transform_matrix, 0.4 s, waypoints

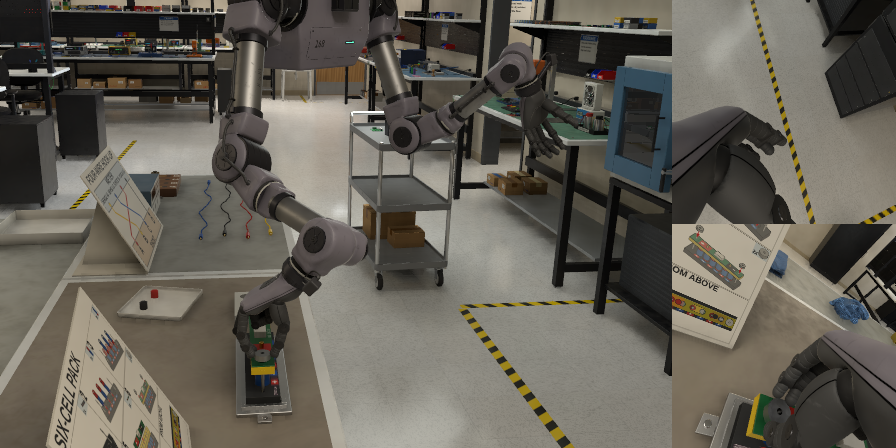R 309 -543 111, 0 0 -100, -89 -46 0, 24, tips 15 27 124, 22 66 126, 5 67 126, -12 43 56, -28 40 50. L 527 348 389, 81 -4 -58, 45 -61 66, 96, tips 15 12 123, 26 -105 124, 5 -106 125, -16 -106 122, -40 -102 103. Base. Camera 1031 -1407 672, -53 80 -29, 83 56 2
right matrix: 0.456 -0.890 -0.002 0.309 -0.890 -0.456 0.001 -0.543 -0.001 0.001 -1.000 0.111; gripper: 0.024; thumb: 0.015 0.027 0.124; index: 0.022 0.066 0.126; middle: 0.005 0.067 0.126; ring: -0.012 0.043 0.056; little: -0.028 0.040 0.050
left matrix: 0.381 0.445 0.811 0.527 0.794 -0.606 -0.040 0.348 0.474 0.659 -0.584 0.389; gripper: 0.096; thumb: 0.015 0.012 0.123; index: 0.026 -0.105 0.124; middle: 0.005 -0.106 0.125; ring: -0.016 -0.106 0.122; little: -0.040 -0.102 0.103
base: 0.000 0.000 0.000

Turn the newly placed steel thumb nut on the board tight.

right matrix: 0.974 -0.225 -0.002 0.308 -0.225 -0.974 -0.002 -0.542 -0.002 0.002 -1.000 0.112; gripper: 0.036; thumb: 0.015 0.021 0.124; index: 0.023 0.072 0.126; middle: 0.005 0.073 0.126; ring: -0.012 0.040 0.063; little: -0.028 0.039 0.056
left matrix: 0.381 0.445 0.810 0.526 0.794 -0.607 -0.040 0.349 0.474 0.659 -0.585 0.388
